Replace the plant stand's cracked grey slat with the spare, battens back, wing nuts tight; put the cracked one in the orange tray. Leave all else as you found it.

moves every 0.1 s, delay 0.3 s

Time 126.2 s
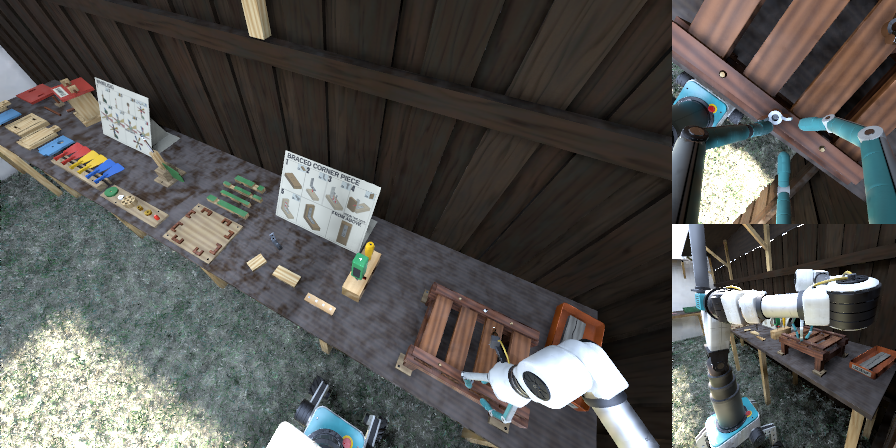C554 R592706267499600500594501465040t500476699i523513699m476514699e634651193

R520499500
R519499492t500503500
R514499485t500505499
R507499480t500507499
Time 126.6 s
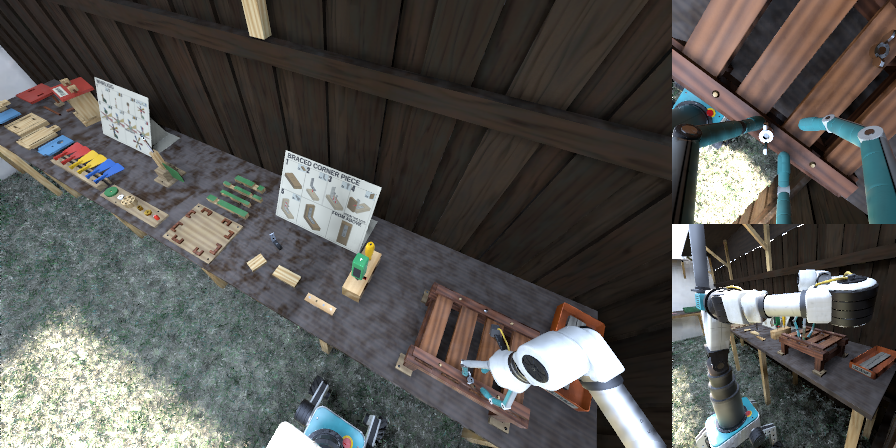C554 R597706272499600500594501465046t500467701i523513699m476514699e634651193

R498499479t500508498
R490499480t500507499
R483499486t500505499
R478499492t500502500
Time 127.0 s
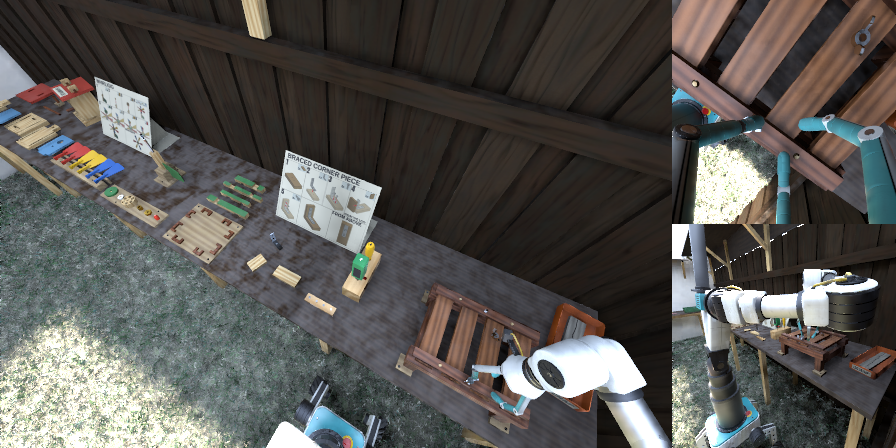C554 R601706267499600500593501464044t500470700i523513699m476514699e633652185

R477499501t500499500
R479499509t500496501
R485499517t500494501e503496521
R492499521t500493501
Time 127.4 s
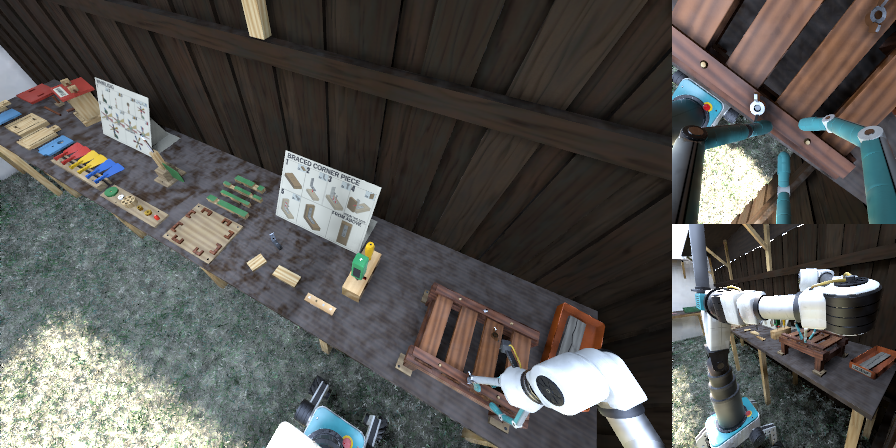C554 R596706263499600500593501464038t500479698i523513699m476514699e633652185

R501499521t500492501
R509500519t500494501
R517500513
R520499505
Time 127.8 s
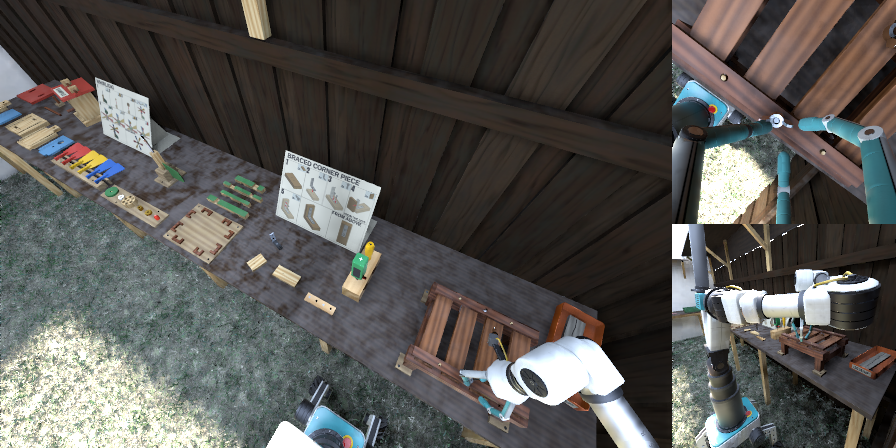C554 R592707269499600500594501465041t500474699i523513699m476514699e634651194

R520499495t500502500
R517499488t500504500
R510499482t500506499
R503499479t500507499
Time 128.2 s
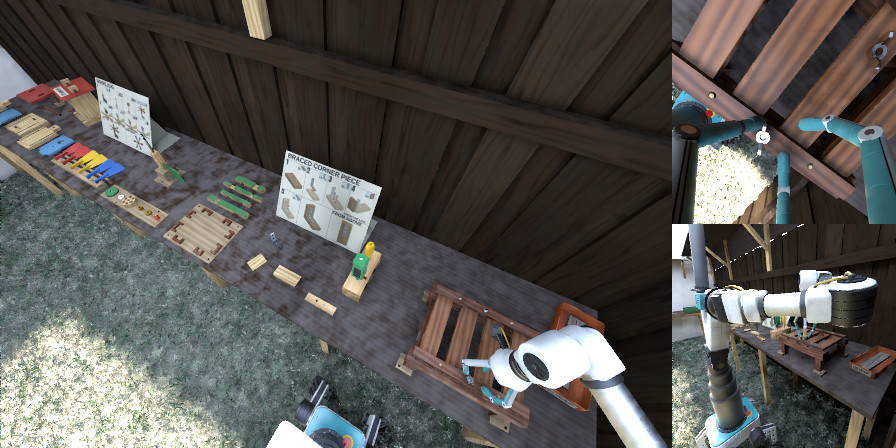C554 R598707272499600500594501465046t500467700i523513699m476514699e634652193

R494499479t500508499
R486499482
R479499489
R477499497
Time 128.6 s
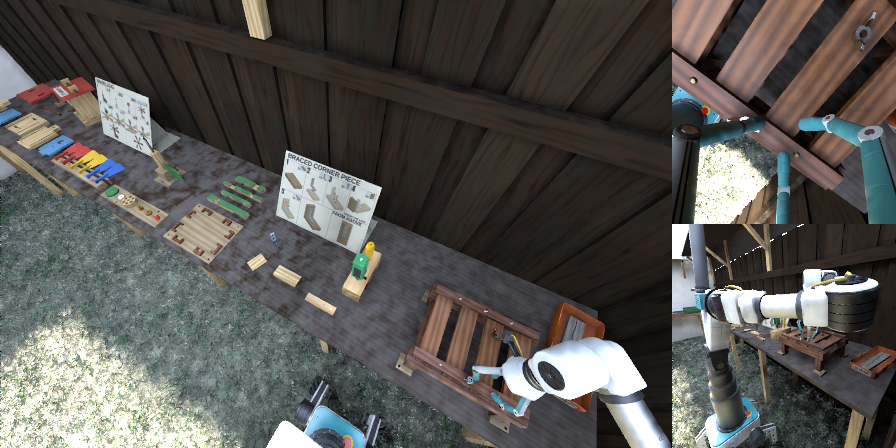C554 R601707267499600500593501464043t500471700i523513699m476514699e633652185

R478499506t500498500
R482499513t500496500
R489499519t500494500
R496499521t500492501
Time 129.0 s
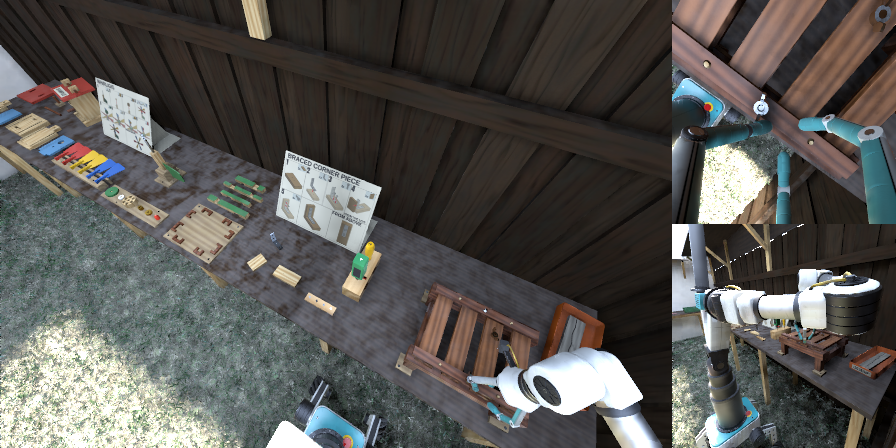C554 R595707264499600500593501464038t500478699i523513699m476514699e633652187

R505499520t500493501e501497512
R513500517t500495501
R519499509t500498501
R521499500
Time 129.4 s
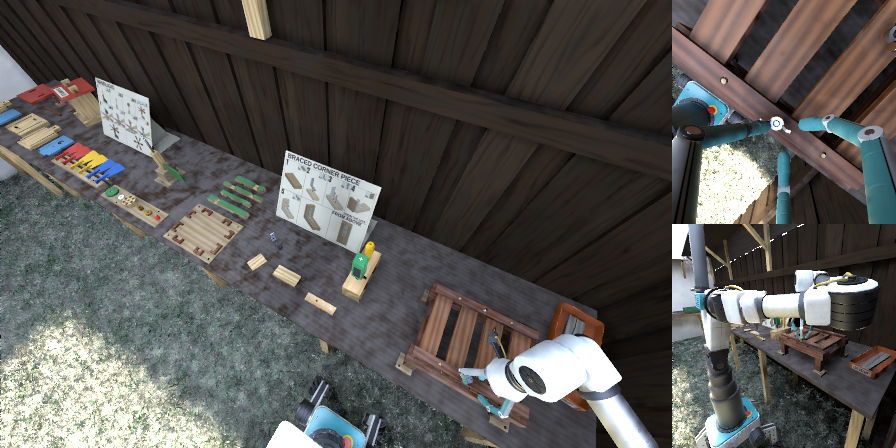C554 R592707270499600500594501465042t500473699i523513699m476514699e634652195

R518499490t500503500
R513500483t500506499
R505501482t500507499
R500502484t500508499
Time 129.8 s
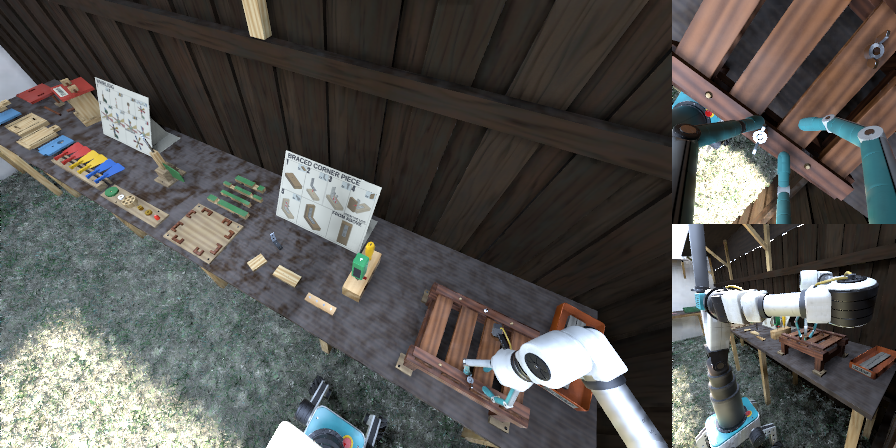C554 R599707272499600500594501465046t500466701i523513699m476514699e634652191

R502496489t500507499
R503489495
R490482503
R473480510t500499500
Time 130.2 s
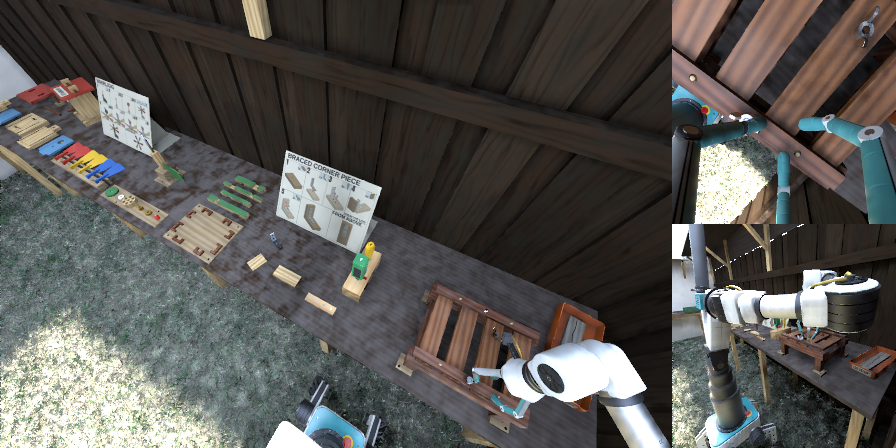C554 R601708267499600500593501464042t500473700i523513699m476514699e633652185

R462487514t500497500
R464497513
R475502508
hold
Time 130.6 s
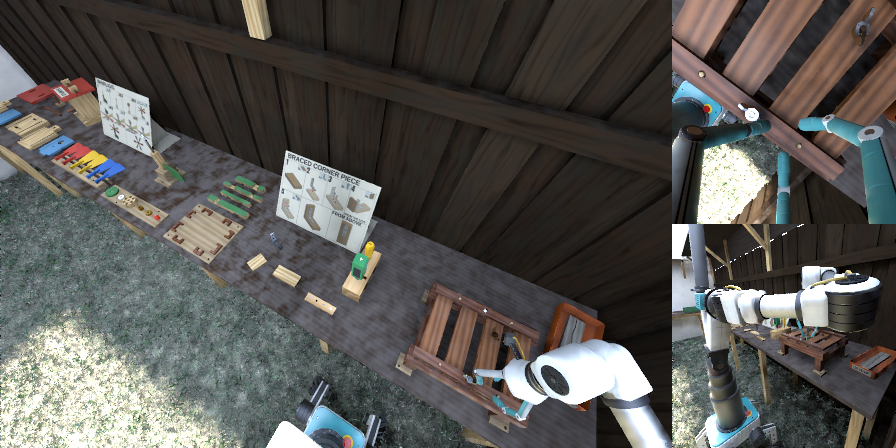C554 R597703268499600500593501465040t500475699i523513699m476514699e634651192

hold
hold
hold
R498500500500499500500
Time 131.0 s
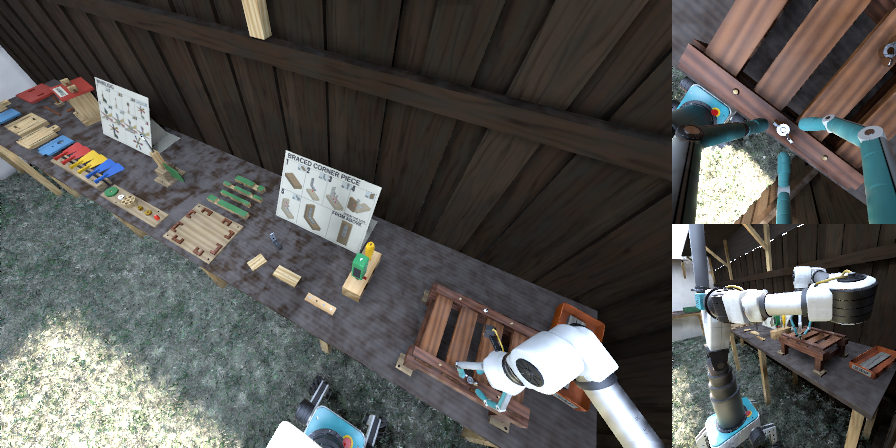C554 R590703271500600500594500465042t500473699i523513699m476514699e634650197

R498502500500498500500
R498505500500496500500
R499508500500494500500
R499510500500492499500e500501494
R499510500500492499500t500502500i498499500m502499500
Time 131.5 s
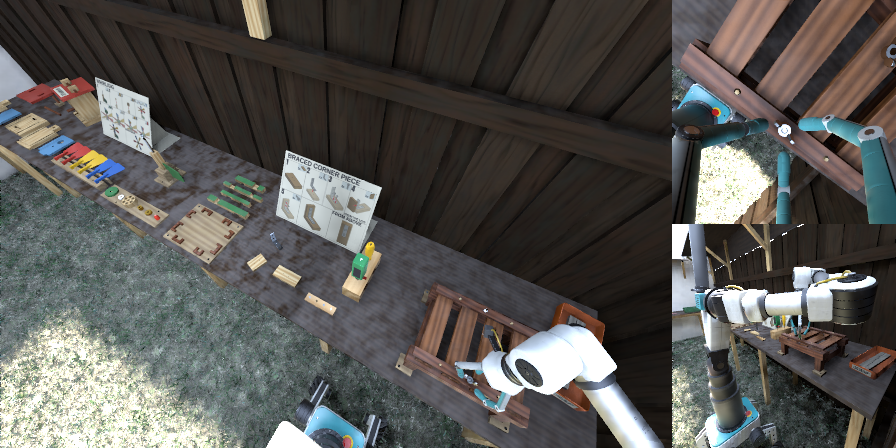C554 R589704271499600500594501466042t500473699i523513699m476514699e634651197

R498507500500493500500t500508500i493496500m507496500
R498505499500495500500t500511500i490494500m510495500
R499502499500497500500t500511500i490494500m510495500
R499501500500498500500t500502499i497498499m503499499
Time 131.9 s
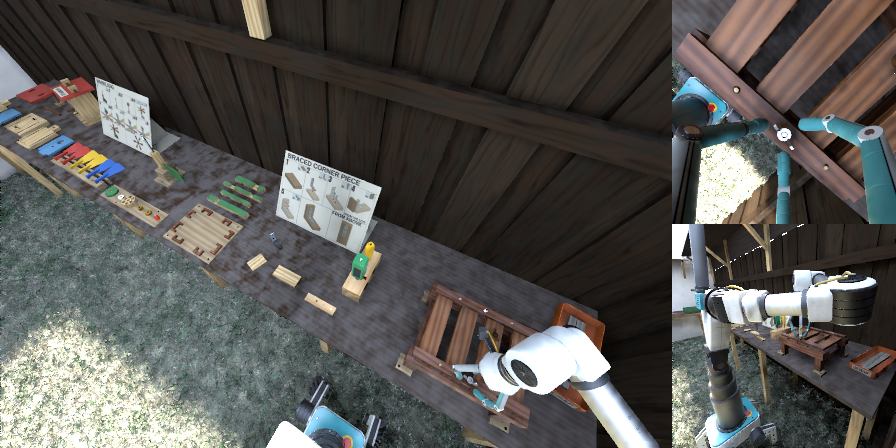C554 R589707271500600500597500474039t500474699i522513699m477513699e634651196

R498499500t500506498i492496497m508495497
R498499500500499500500t500510497i488493495m511493496
R498499500500498500500t500506499i493496498m506496499
R499498500500501500500t500505499i492496498m507496498
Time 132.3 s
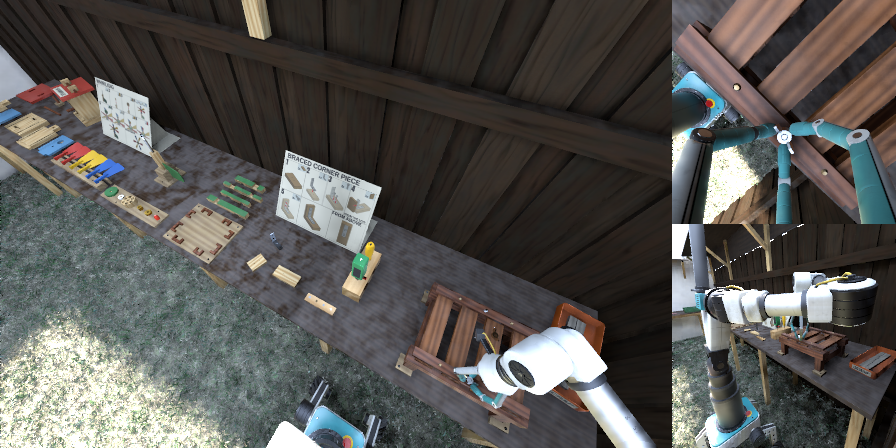C554 R589708270499600500598500478018t500484699i513507699m487508699e634651196

R499499500500519500500i491496498
R499499500500539500500i491496497m508496497
R498499500500553499500
R498499500500558499500
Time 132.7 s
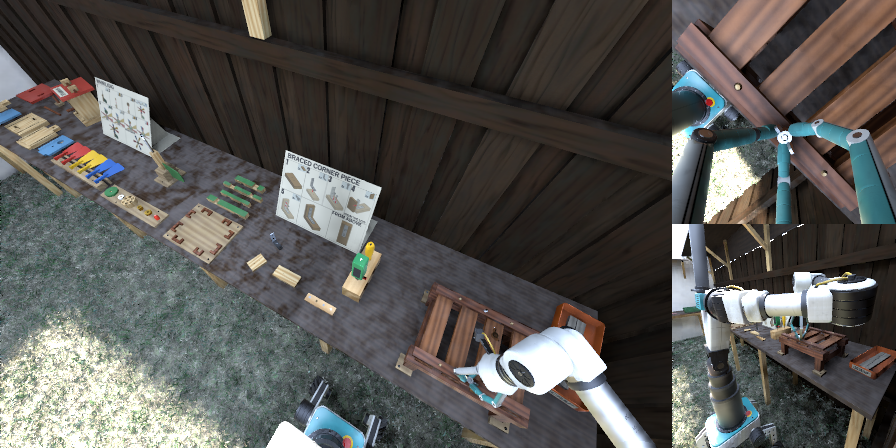C554 R589708270499600500597501478014t500487698i512506699m489507698e634651196

R498499500500559499500e500496494
R499499500500560500500
R499499500500560500500
R499499500500560500500
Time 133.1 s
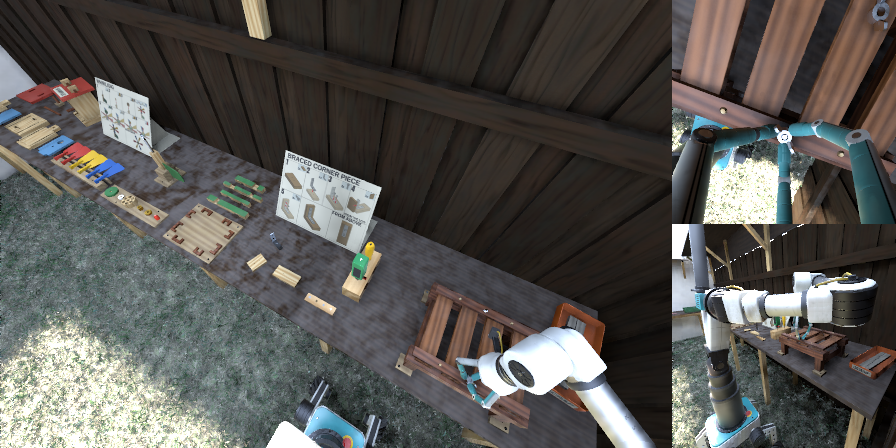C554 R589708271500600500567500426013t500487698i512506699m489507698e634651196

R499499499500560500500
R498498499500560500500
R498498499500560500500i490496497m506495498
R498499500500560500500e500498495
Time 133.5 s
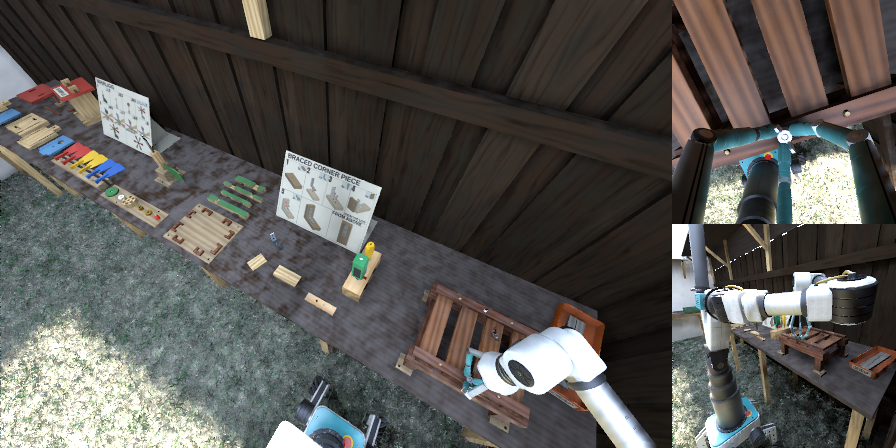C554 R589709271500600500502500400013t500487698i512506699m489507698e634651196

R499499500500560499500
R499499499500559500500t500506498i489495496
R498499499500557500500
R498499499500554500500
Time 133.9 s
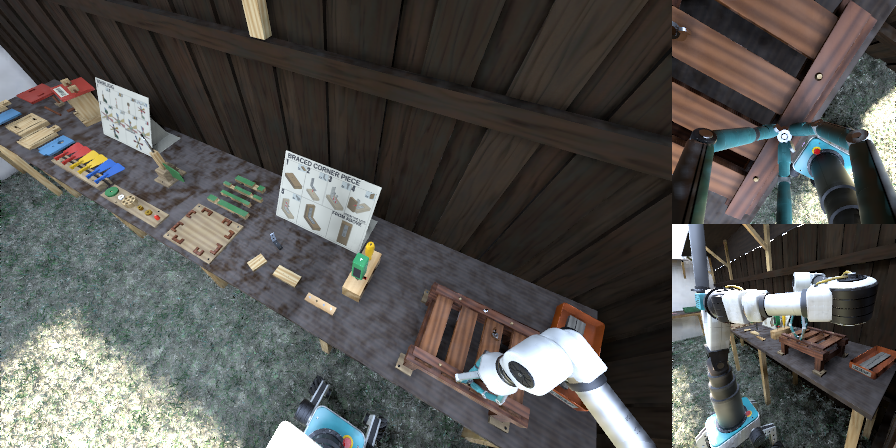C554 R589708271500600501436500423013t500487698i512506699m490506698e634650195

R498498499499549500500t500507498m506496498e500498497
R498498499499543500500i488495496m507495498
R498498499500535500500t500509497i486495495m508494497
R498499499500528500500i485494494
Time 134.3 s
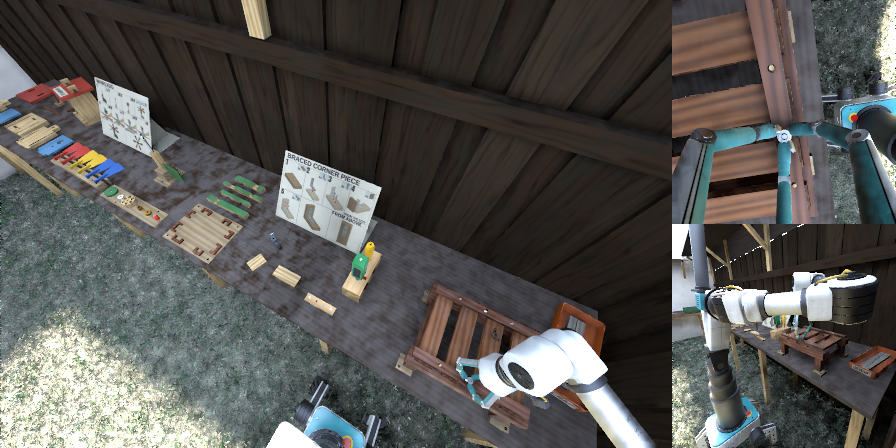C554 R589708270500600501402500479013t500487699i512506699m490506698e634649195

R498499499500518500500
hold
hold
Ri484496495m506493497
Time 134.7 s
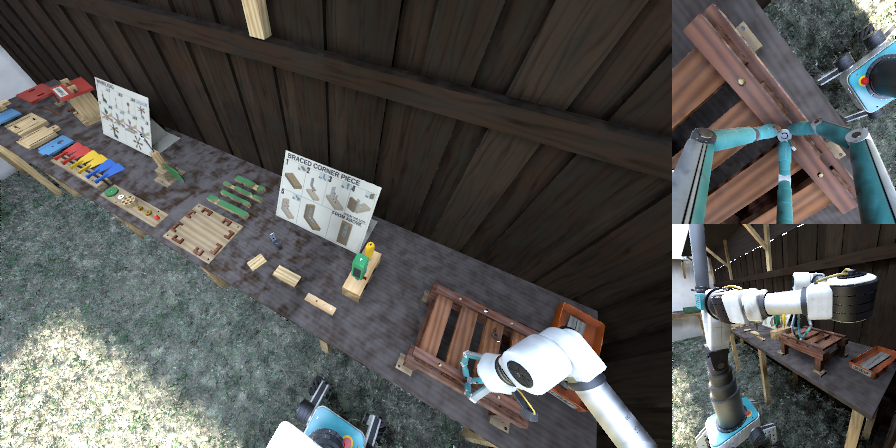C554 R589709271500600500402500520013t500487698i513505699m491506698e634649196

hold
hold
R498498498t500505499i492498498m503496499
R498497498t500499500i500499500m500501500
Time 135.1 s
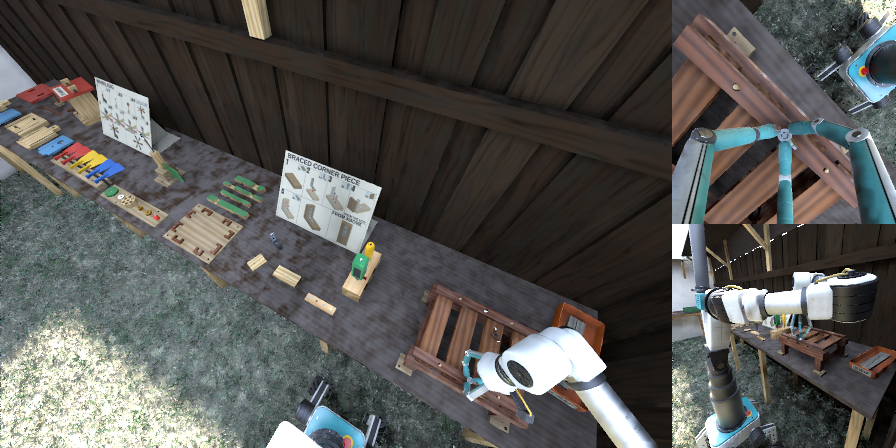C554 R589709271500600500403500525013t500487698i513505699m491506698e634649196

Ri501500500m499501500
R498496498t500498500i501501500m499501500
R498492498t500498500i501502500m498501500
R498487498t500501500i499500500m500499500
R498482499500498500500t500495500i504503500m494503500
R500480500500495500500t500488500i508506500m489506501
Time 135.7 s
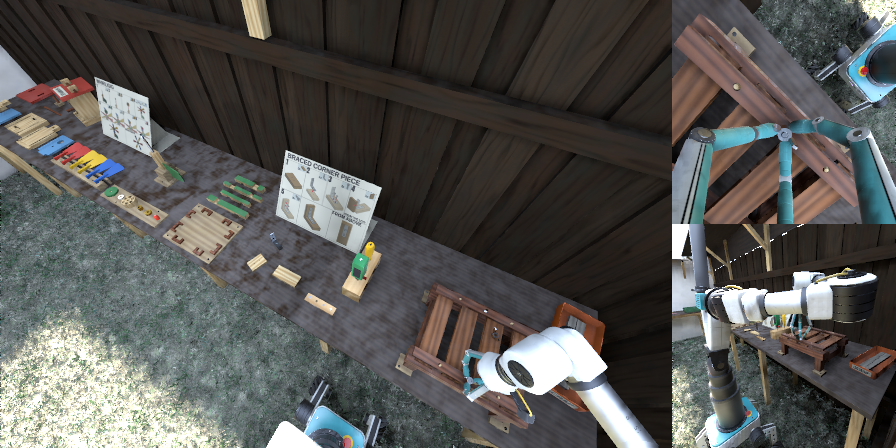C554 R589708271500600500403500525018t500484699i515506700m490508698e634649196

R503485504500487500500t500486500m488506501
R508491510500477500500t500493500i505505500
R514497516500465500500t500500501e500500505
R519498521500455499500t500503500e500499508
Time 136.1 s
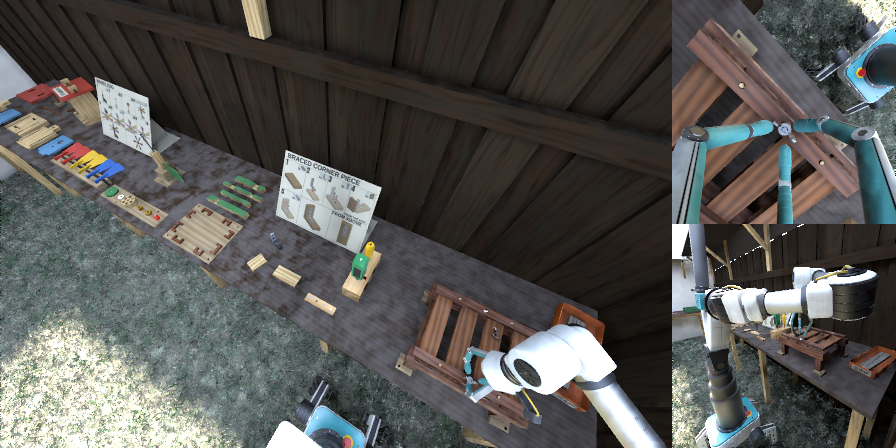C554 R590702271500600501402500519038t500472699i522511700m480513699e634647197

R522499524500448499500m499500500e501500508
R523499525500443499500e501502510
R524499526500441500500e501503511
R525499527501440500500e500503513
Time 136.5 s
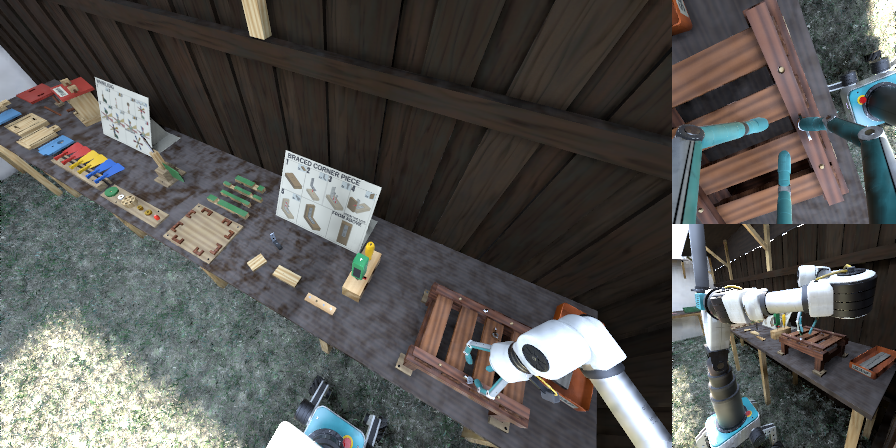C554 R596701278500600500404500471042t500473699i524514700m477514699e634647200

R525498527501440500500e500502513
R525499526501440499500
R525499526501440499500
R523499525501442499500
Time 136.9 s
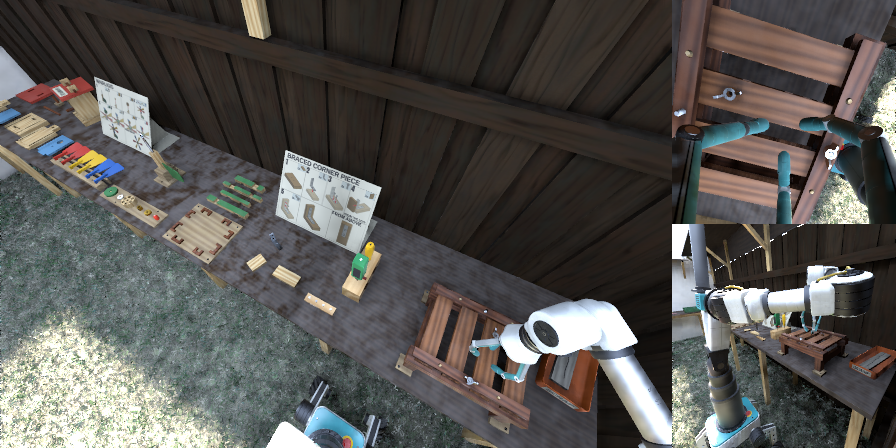C554 R605701287499600500446499416042t500473699i524514700m477514699e634647205

R521498523501448499500
R517498519501456499500
R513499514500467499500
R508501509500477500500
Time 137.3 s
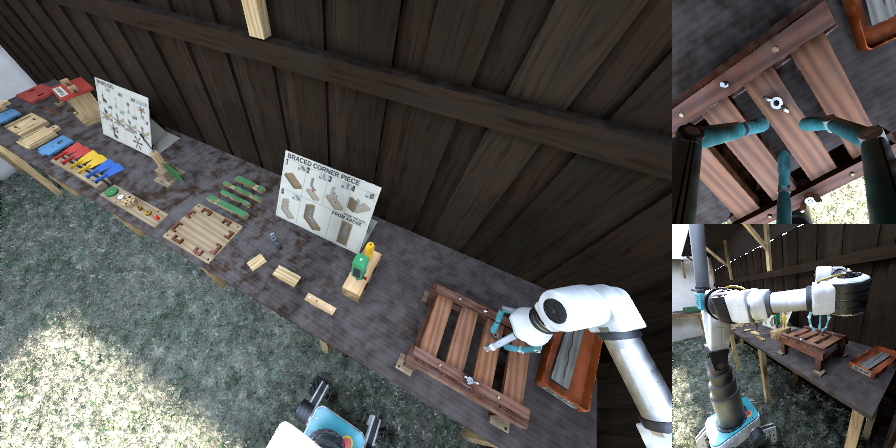C554 R614701296499600500512500401042t500473699i524514700m477514699e634648211

R504504505500487500500
R501506502
R499505500
hold
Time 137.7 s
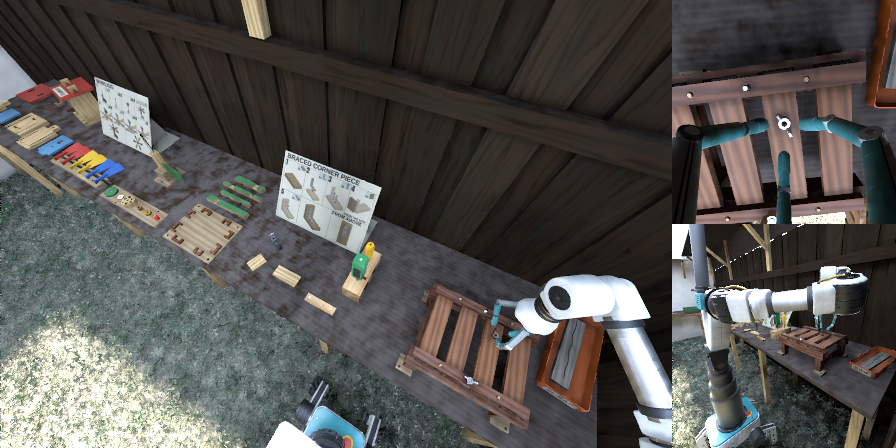C554 R618702300499600500543500410042t500473699i524514700m477514699e634649214

hold
hold
R498502500
R498506500e500499497
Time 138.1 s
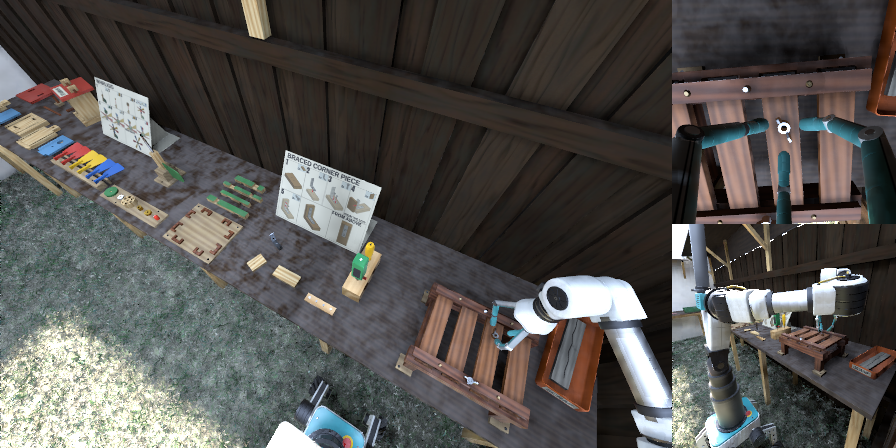C554 R618704300499600500544500410042t500473699i524514700m477514699e634649214

R498512499e501503494
R498516499
R498516499
R499513500
R498507499
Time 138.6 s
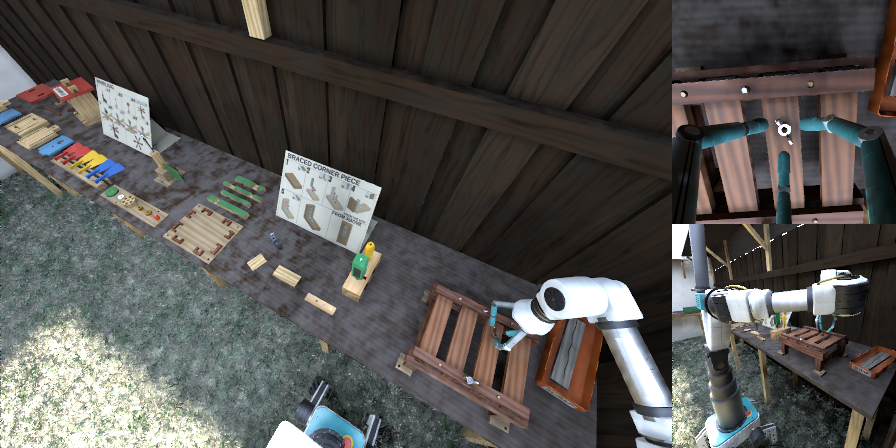C554 R618707300499600500544500410042t500473699i524514700m477514699e634650214

hold
hold
Rt500502500i497498500m502499500
Rt500508500i492496500m507496500
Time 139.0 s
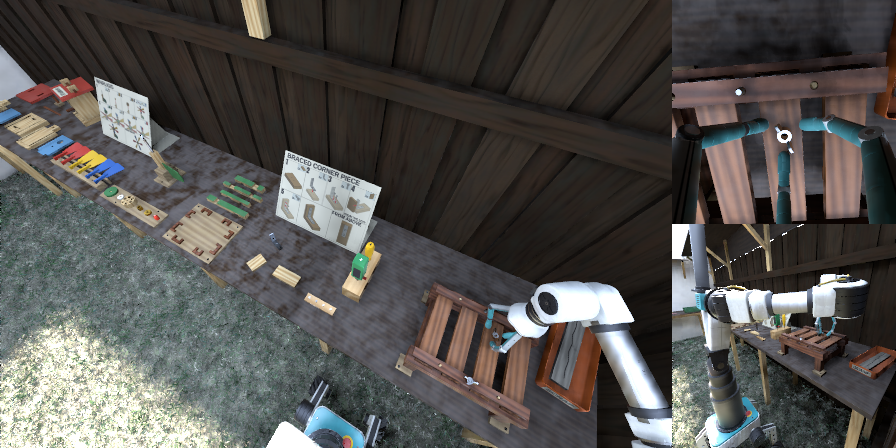C554 R617711300499600500544500410042t500473699i524514700m477514699e634651213

Rt500512500i489494500m510494500
Rt500512500i500500499m510494500
R498499500500499500500t500500499i495497498m501499499
Rt500500498i490494496m503498497
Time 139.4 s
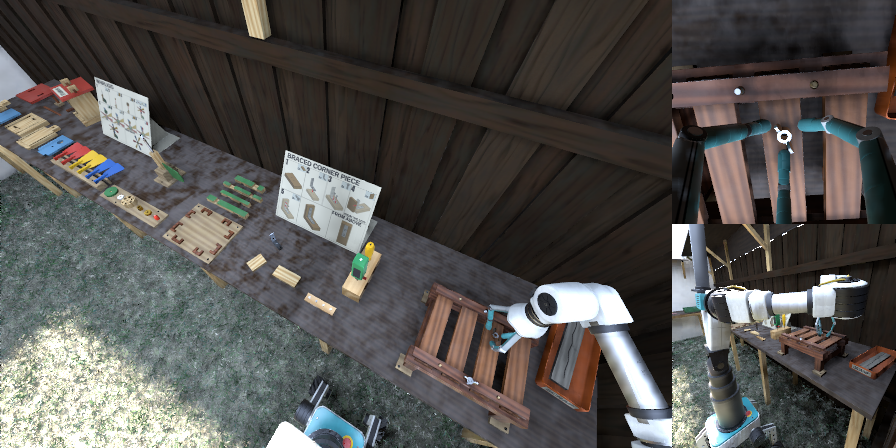C554 R618711300499600500544500410030t500481699i521512701m483510699e634651213

hold
Rt500505499i489494497m506496498
Rt500505499i493496498m506497499
Rt500505499i493496498m507497499
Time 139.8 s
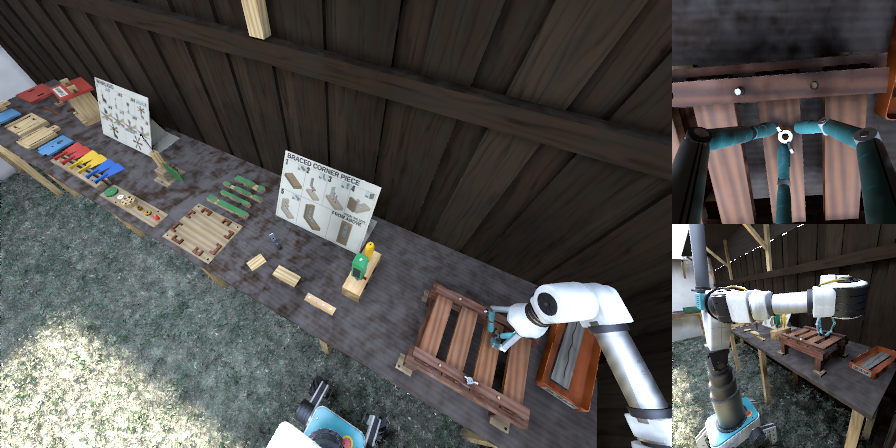C554 R617711300499600500545500411018t500484698i513508697m488507697e634651213

Ri494497499m506498499
hold
hold
R499494500
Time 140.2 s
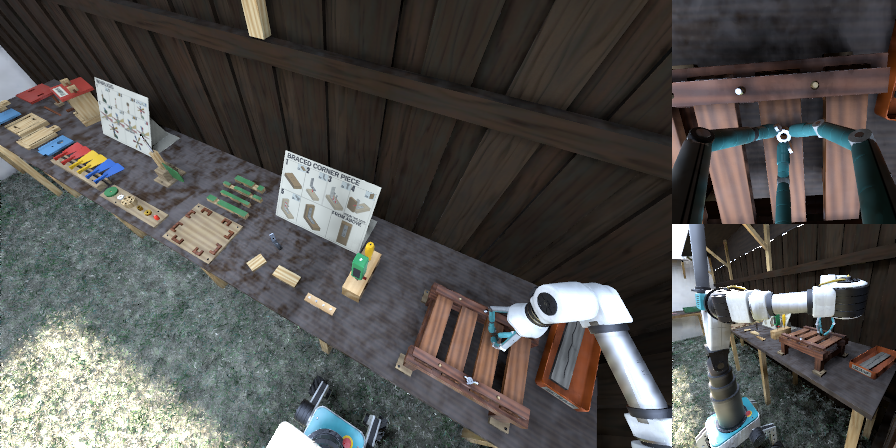C554 R617711300499600500545500411014t500486698i512507697m489505698e634651213

R499489500t500503500
R499481500501498500500i494496498
R499476501500494500500
R501479505500485500500
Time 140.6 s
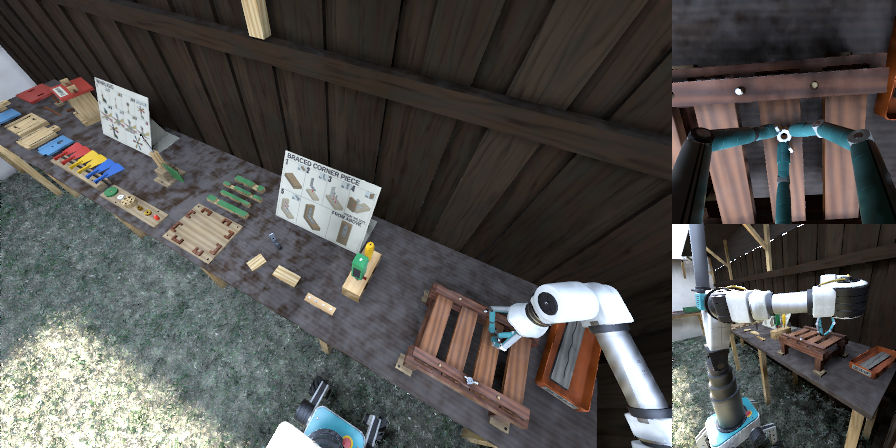C554 R617710300499600500545500411014t500486698i512507698m489506698e634651213

R503485509500476500500i494497498
R506492512500466500500
R507496514500459499500
R508498515500454499500e498499512
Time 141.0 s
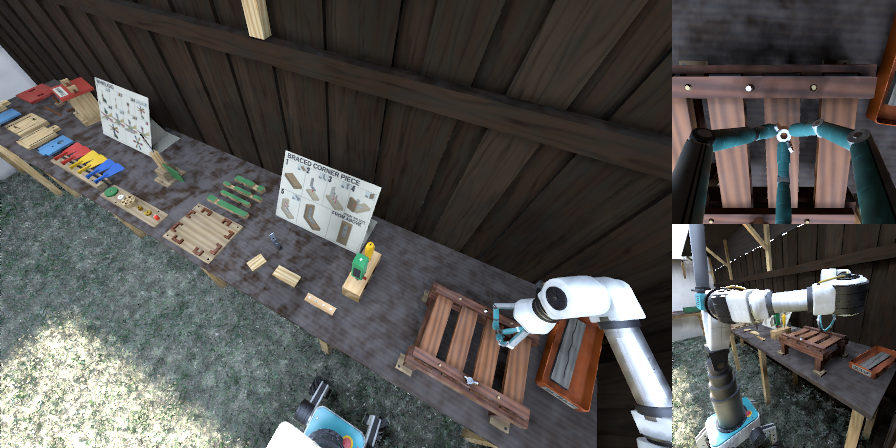C554 R618703301499600500557501418014t500486698i512506698m489506698e633649215

R508499516500452499500t500505498i492496497m507497497e497498514
R509499516501452500500t500506498i491495497m508496497e497497514
R508499516501452500500t500507498i489495496m509495497
R505499515501451500500t500506498i489494496
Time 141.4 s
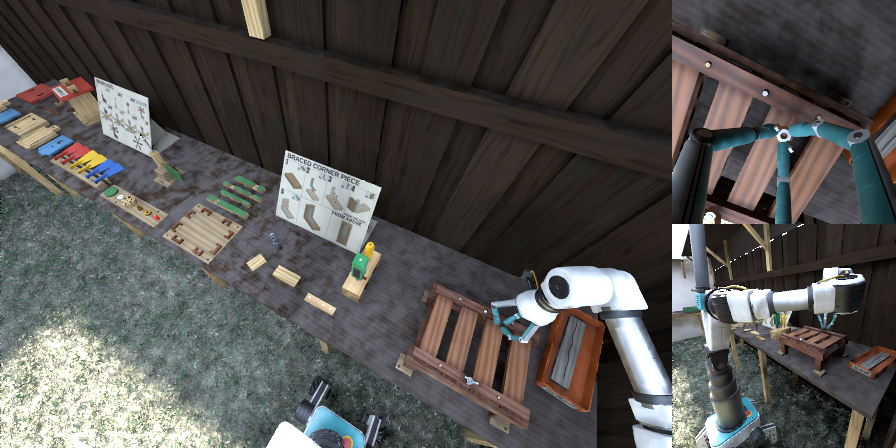C554 R621703306500600500591500458014t500486698i512507698m489506698e633648220

R501499514500451499500m509496497
R495499511500451499500
R490499508500451499500i490494496
R487500507500452500500
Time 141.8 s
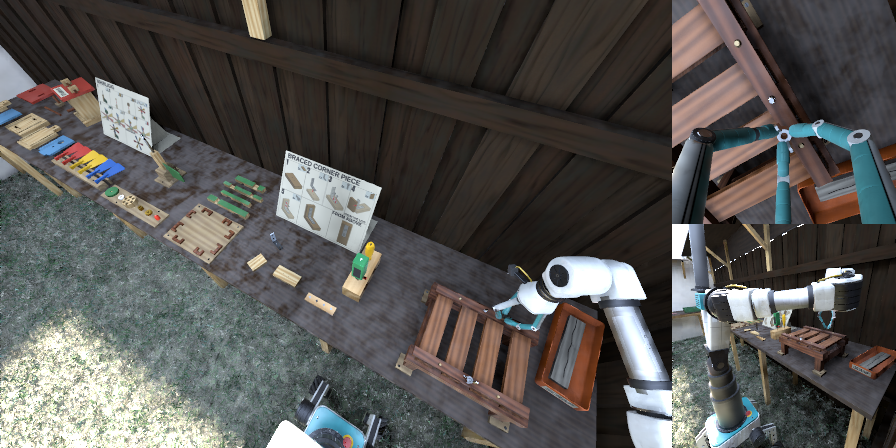C554 R624704312499600500599501514013t500487698i511507698m489505698e632648225

R486500506500452500500
R486500507500452500500
R486500506500453500500
R487499505500458500500
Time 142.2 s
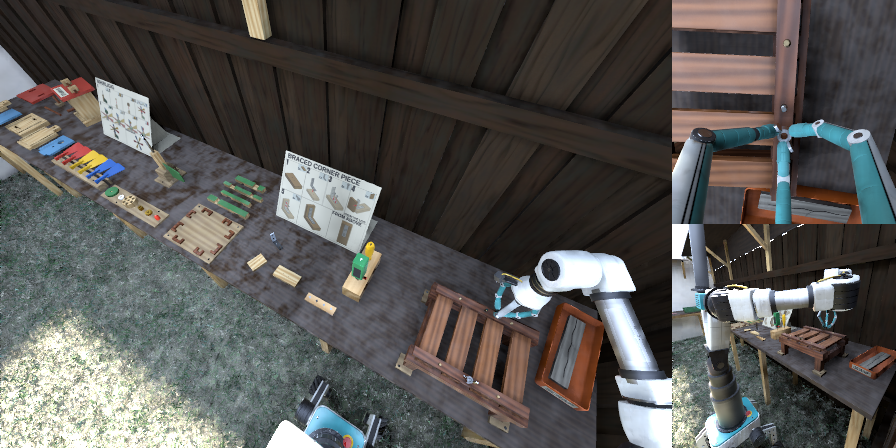C554 R621704315500600500575500566013t500487698i511507698m490505698e631649229

R489499504500465500500
R492499503500475500500t500504499i492495497m507497498
R495499502500483500500t500502499i494496497m505499498
R497499501500491500500i494496498
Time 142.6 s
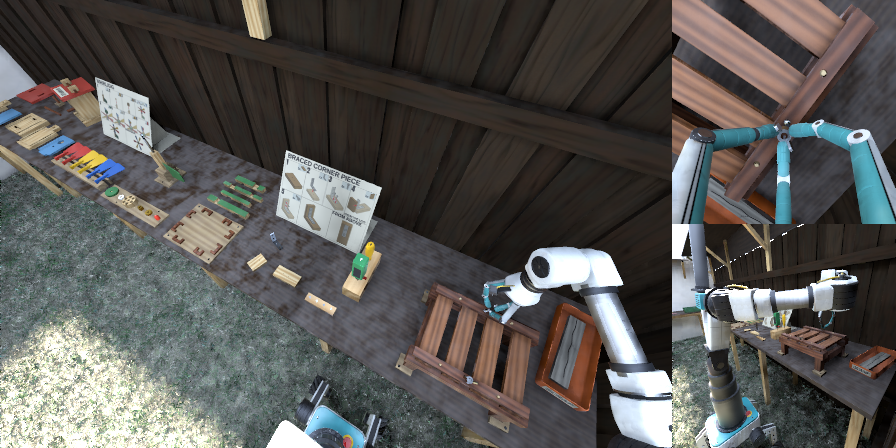C554 R617704317500600500533500595013t500487698i511507698m490505698e630649231

hold
hold
hold
R498502500
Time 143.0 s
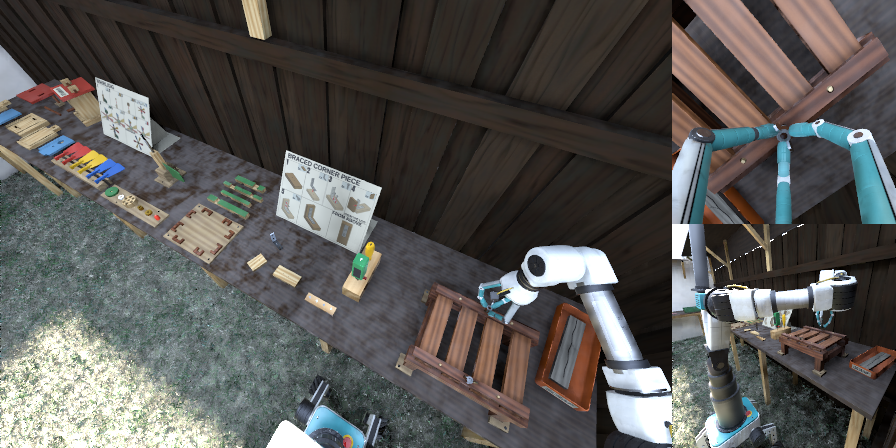C554 R616704318500600500518500598014t500486698i512506698m490506697e630649232

R499505500
R499507500
R499507499
hold
